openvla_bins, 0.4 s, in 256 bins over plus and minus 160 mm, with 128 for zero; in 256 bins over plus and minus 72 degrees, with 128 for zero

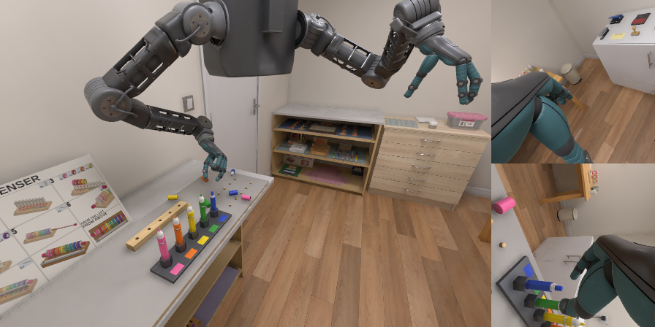R -127 50 832, -23 93 -29, 93 13 -34, 20, tips 15 22 124, 16 72 125, 6 43 74, -10 40 65. L 475 -170 555, 1 90 43, -56 -35 75, 96, tips 15 12 123, 21 -106 124, 4 -106 125, -13 -107 122. Base. Camera 570, -1 -90 -43

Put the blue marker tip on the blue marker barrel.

138 98 185 166 126 114 55 128 128 128 128 128 128 128 128 128 128 128 128 128 128 128 128 128 128 255 128 128 128 128 128 128 128 128 128 128 128 128 128 128 128
